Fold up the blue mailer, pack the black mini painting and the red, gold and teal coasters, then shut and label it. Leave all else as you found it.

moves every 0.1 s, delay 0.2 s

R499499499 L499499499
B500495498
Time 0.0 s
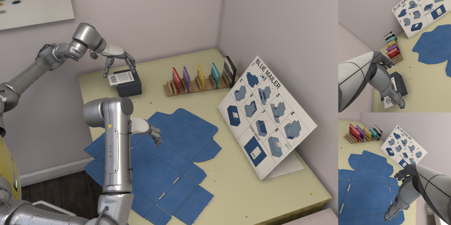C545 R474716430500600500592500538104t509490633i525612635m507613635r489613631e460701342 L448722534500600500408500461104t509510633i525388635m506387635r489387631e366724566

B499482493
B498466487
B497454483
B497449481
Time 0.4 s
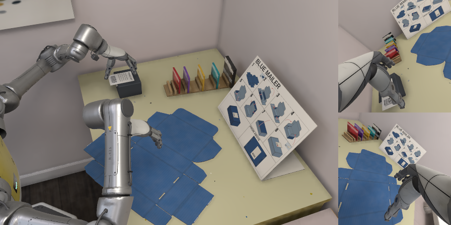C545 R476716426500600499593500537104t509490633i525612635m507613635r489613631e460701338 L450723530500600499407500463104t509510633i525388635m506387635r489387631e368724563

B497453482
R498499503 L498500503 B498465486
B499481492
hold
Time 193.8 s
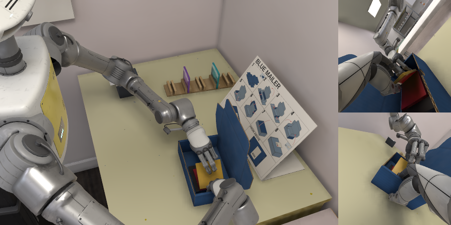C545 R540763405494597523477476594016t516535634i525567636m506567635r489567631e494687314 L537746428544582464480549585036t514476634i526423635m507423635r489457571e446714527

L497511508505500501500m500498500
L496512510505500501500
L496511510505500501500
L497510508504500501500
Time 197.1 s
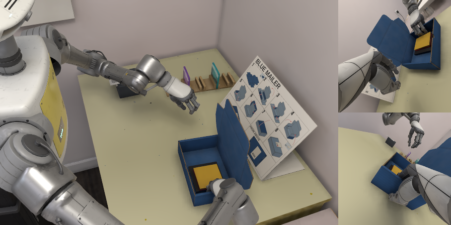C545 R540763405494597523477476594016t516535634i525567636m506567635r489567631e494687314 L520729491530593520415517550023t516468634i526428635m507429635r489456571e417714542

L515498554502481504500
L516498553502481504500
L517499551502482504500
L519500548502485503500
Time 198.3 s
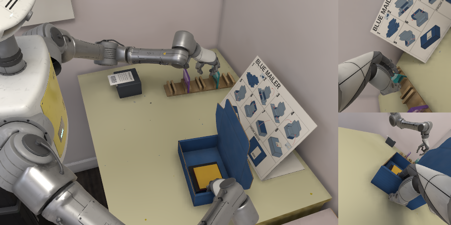C545 R540763405494597523477476594016t516535634i525567636m506567635r489567631e494687314 L544730547501594534400503495028t515472634i526427635m507427635r489456572e434704544

L524503536500492501500
L521502531501494501500
L516501524501495501500
L509500513
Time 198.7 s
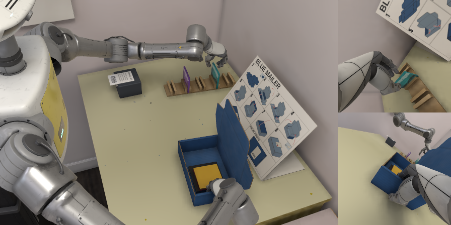C545 R540763405494597523477476594016t516535634i525567636m506567635r489567631e494687314 L556731564494594533402500482028t515472634i526427635m507427635r489456572e448697542

L503500504
hold
hold
L499504500
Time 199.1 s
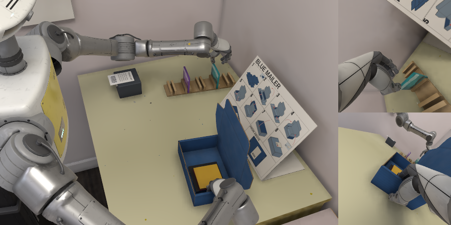C545 R540763405494597523477476594016t516535634i525567636m506567635r489567631e494687314 L560732569493594533402500479028t515472634i526427635m507427635r489456572e451696541

L499510500
L499519500
L499524500t500498500i500501500m500502500
Rt500500499 L499525500t501494500i500505500m500505500
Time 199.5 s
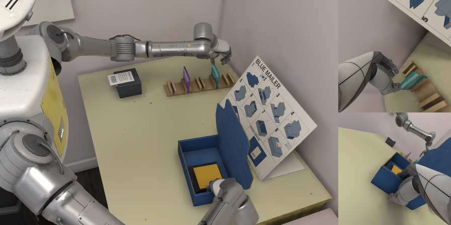C545 R540763405494597523477476594016t516535634i525567636m506567635r489567631e494687314 L560735569493594533402500479028t515472634i526427635m507427635r489456572e451697539

L499521500
L499514499i500505500m500505500
L498508499t501496500i500505500m500505500
Rt500500501 Li500505500m500505500
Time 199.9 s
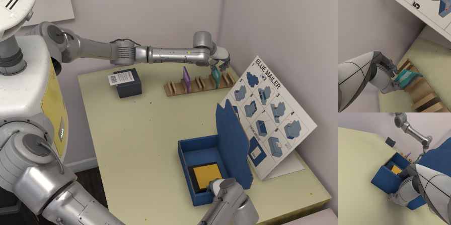C545 R540763405494597523477476594016t516534634i525567636m506567635r489567631e494687314 L560744570493594533402500479020t516467634i526431635m507431635r489456572e451700537

Lt501496500i500505500m500505500
Lt501496500i500505500m500505500
Lt501496500i500505500m500505500
L498499499t500501500i500505500m500505500
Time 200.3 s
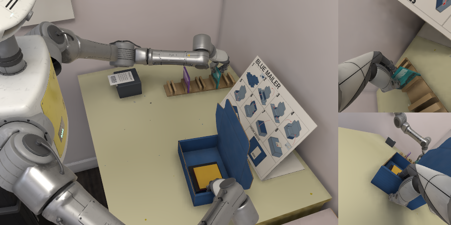C545 R540763405494597523477476594016t516534634i525567636m506567635r489567631e494687314 L559747570493594534402500479011t516463634i526436635m507437635r489456572e451701537

Li500506500m500501500
L498497500t501494499i499502499m500502499r500500499
L498493500t502484496i498503498m500504498r500500497
L498486500t503477492i498506496m499508495
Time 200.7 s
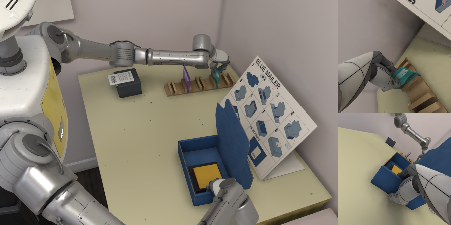C545 R540763405494597523477476594016t516534635i525567636m506567635r489567631e494687314 L559746570493594533402500479006t516464635i526442636m507441636r489456572e451701537

L499479499t502479492i498509496m499509495r500500497
L499475499t502480492i498511496m499511494r500500497
L499477499t502481493r500500497
L499484499t502481493r500500497
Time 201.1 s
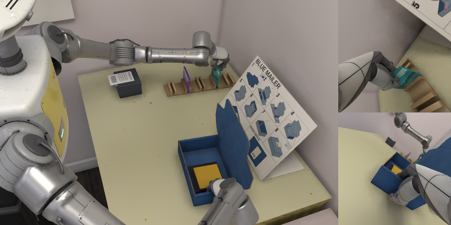C545 R540763405494597523477476594016t516534635i525567636m506567635r489567631e494687314 L559741570493594533402500479003t517460634i526440635m506440635r489456568e450699539

L499491500t502481493m499511495r500499497
Lt502480493r500499497
Lt502480493r500499497
Lt502480493m500510495r500499497
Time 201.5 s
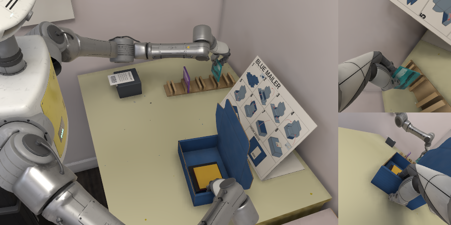C545 R540763405494597523477476594016t516534635i525567636m506567635r489567631e494687314 L559735570493594533402500479003t517460634i526441636m506441635r489456564e451697540

Lt502480492
Lt502480492r500499498
Lt502480492r500499499
L499494499t502480492
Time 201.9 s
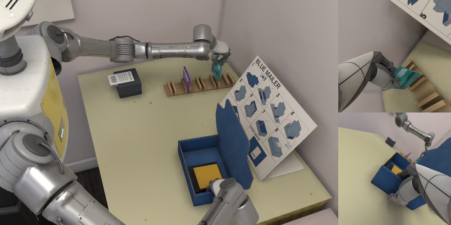C545 R540763405494597523477476594016t516534635i525567636m506567635r489567631e494687314 L559735570493594533402500479003t517460634i526441635m507441635r489455561e451697540

L499486499t502480492
L498476497t502480493
L495467494500501499500t502480493e500488509
L489466486500505498500t502480493
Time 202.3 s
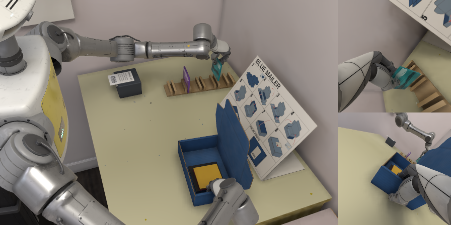C545 R540763405494597523477476594016t516534635i525567636m506567635r489567631e494687314 L559732570493594533402500479003t517460634i526441635m507441635r489454560e451696541

L479473476500510497500t502480492
L471484466499514496500t502480492
L466492459499516495500t502480492
L464497456498518494500t502480492
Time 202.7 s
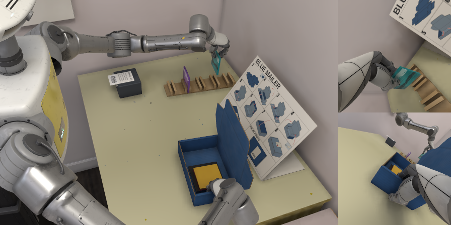C545 R540763405494597523477476594016t516534635i525567636m506567635r489567631e494687314 L554720563500594534401504489003t517460634i526441635m507441635r489454560e441696547

L463499454498519494500t502480493
L463498454498519494500t502480493
L464498454499518495500t501480493
L468499453498518495500t502480492
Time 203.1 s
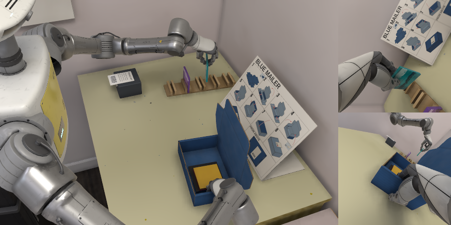C545 R540763405494597523477476594016t516534635i525567636m506567635r489567631e494687314 L542719547515594532401512511003t517460634i526441635m507441635r489454560e427700550

L472500451497518495500t502480492
L476501449497517495500t502480492
L480502447496517496500t502480492
L483502445496517496500t501480493
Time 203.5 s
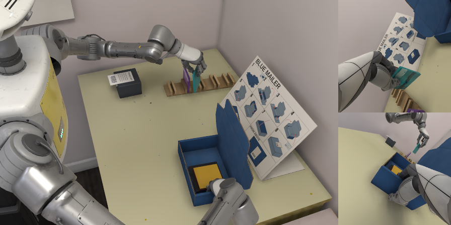C545 R540763405494597523477476594016t516534635i525567636m506567635r489567631e494687314 L528718525531592523410521538003t517460634i526441635m507441635r489454560e411704552

L484502445496517496500t501480493
L484501446496516495500t501480493
L483502446496516496500t502480492
L485502446496517496500t502480492
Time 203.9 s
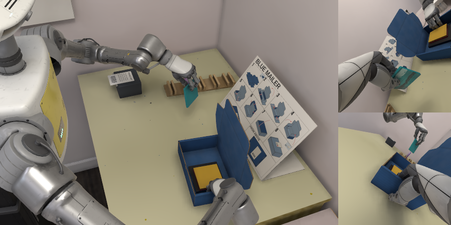C545 R540763405494597523477476594016t516534635i525567636m506567635r489567631e494687314 L521719502541591511423528557003t517460634i526441635m507441635r489454560e408708549

L488502447496517496500t502480492i498509496
L495503447495516496500t501480493
L503505447495515497500t501480493e523512485
L511506448495515497500t501480493e531511483
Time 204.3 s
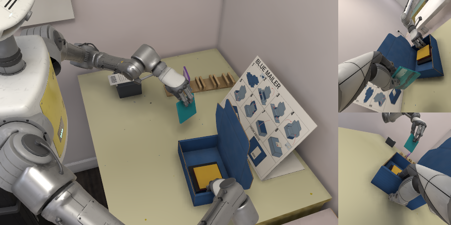C545 R540763405494597523477476594016t516534635i525567636m506567635r489567631e494687314 L516720483546589498437534570003t517460634i526441635m507441635r489454560e408711547

L516507448495515497500t502480493
L518507448495514497500t502480493
L518507448495514498500t502480493
L518507449496514498500t502480493
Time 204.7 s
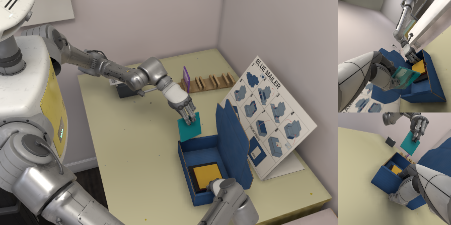C545 R540763405494597523477476594016t516534635i525567636m506567635r489567631e494687314 L521723458548586481457542580003t517460634i526441635m507441635r489454560e423716538

L519508451496514497500t502480493
L520510457496511498500t502480493i497509497
L520514466496508498500t502480492
L518519477498505499500t502480493
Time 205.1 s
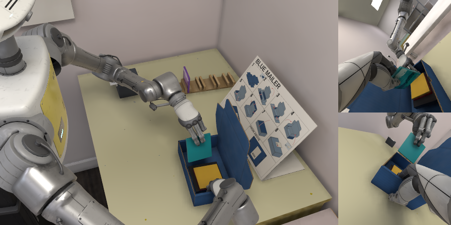C545 R540763405494597523477476594016t516534635i525567636m506567635r489567631e494687314 L529726437546583467474548584003t517460634i526441635m507441635r489454560e439715531

L513524487t502480492i498510496e513502486
L508524493t501480493e505505489
L503522496t501480493e501505493
L501516498t501480492e501503496
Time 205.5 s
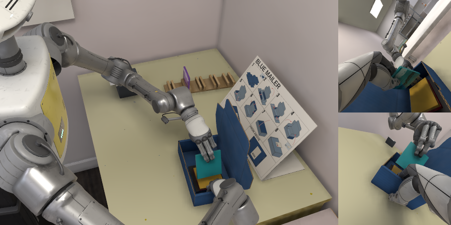C545 R540763405494597523477476594016t516534635i525567636m506567635r489567631e494687314 L535733428544582463479550584003t517460634i525441636m507441635r489454560e445715526

L500509500t501480492e501501498
L499504500t501480492e501500499
Lt501480492e501499499
Lt501480492
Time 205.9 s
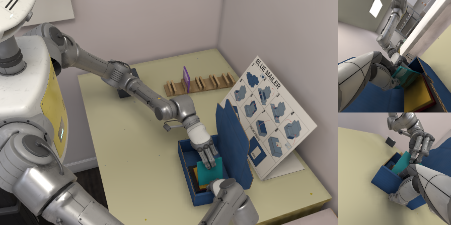C545 R540763405494597523477476594016t516534635i525567636m506567635r489567631e494687314 L537741427544582463479550584003t517460634i526441635m507441635r489454560e445716524

Lt501480492
Lt501480492
Lt501490497i499505499m499505498
Lt500500501i500500501m500500501
Lt500501500i500499500m500499500
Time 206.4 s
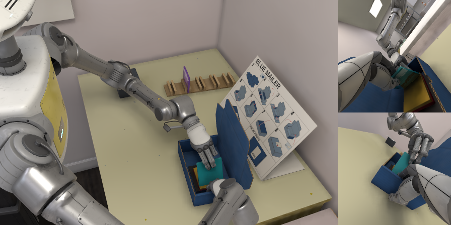C545 R540763405494597523477476594016t516534635i525567636m506567635r489567631e494687314 L537741427544582463479550584003t517460634i526441635m507441635r489454560e444717524

hold
Lt500500499i500499499m500499499
Li500498500m500499500
Lt499504500i500495500m500494500
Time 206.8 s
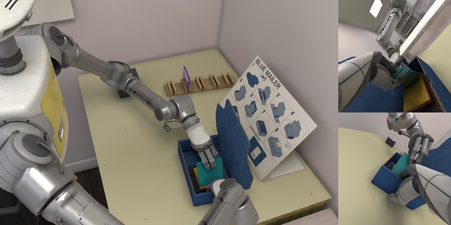C545 R540763405494597523477476594016t516534635i525567636m506567635r489567631e494687314 L537741427544582463479550584007t516463635i526440636m507440635r489454560e444717524

Lt499507500i500492500m500491500r500502505
Lt499506500m500493500r500501506
Lt500503500r500501507
Lr500501506
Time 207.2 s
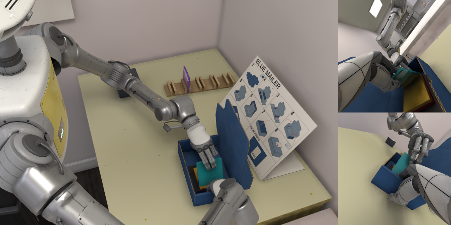C545 R540763405494597523477476594016t516534635i525567636m506567635r489567631e494687314 L537741427544582463479550584015t516466634i526435636m507435635r489454561e444717524

Lr500501505
L499500501t500502500i500497500m500497500
Lt499506500i500493500m500493500
L498501502t499507500i500492500m500492500
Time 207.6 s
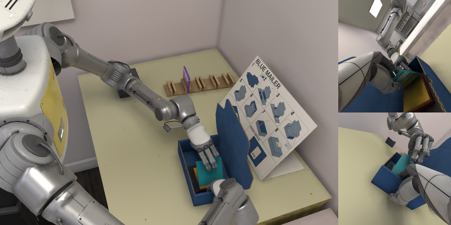C545 R540763405494597523477476594016t516534635i525567636m506567635r489567631e494687314 L537741427544582463479550584022t515469634i526431636m507431635r489456570e444717524

L498502502
L498504503t500500499i499500500m499500500
L498506503501501500500t500502500i500498500m500498500
L498507502502501500500t499505500i500495500m500495500
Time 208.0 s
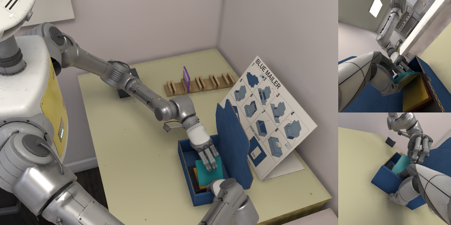C545 R540763405494597523477476594016t516534635i525567636m506567635r489567631e494687314 L537742428544582463479550584037t514476634i526423636m507423635r489456571e444716525

L498507502503500501500t499508500i500492500m500492500
L498508504504500501500
L497510507505500501500
L497511509505500501500
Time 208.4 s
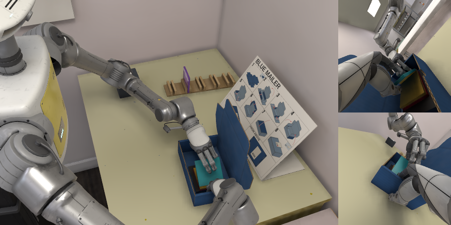C545 R540763405494597523477476594016t516534635i525567636m506567635r489567631e494687314 L536746429543583465479547586047t513481634i526418636m507418635r489456571e444716525

L497512510505500501500
L497511509504500501500
L497509507504500501500
L497507506503500501500
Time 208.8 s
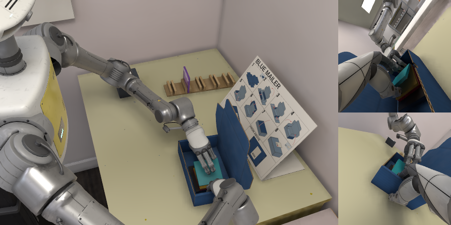C545 R540763405494597523477476594016t516534635i525567636m506567635r489567631e494687314 L535751433542586471479540589051t513483634i525416636m507416635r489456571e443715527

L498504505503500501500
L498501506503500500500
L497499506502500500500t500499500
L495493506
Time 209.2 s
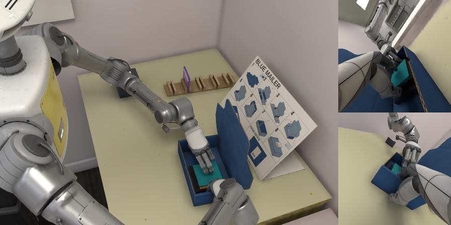C545 R540763405494597523477476594016t516534635i525567636m506567635r489567631e494687314 L535754435541588475478536591051t513483634i525416636m507416635r489456571e443715527

L494482506501500500500
L490472507
L484466508e493494513
L481469509
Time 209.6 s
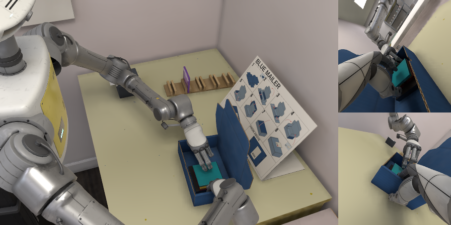C545 R540763405494597523477476594016t516534635i525567636m506567635r489567631e494687314 L533749438541588477478534591050t513483634i525416636m507416635r489456571e442713531

L482478508
L487488505
L494495502
hold
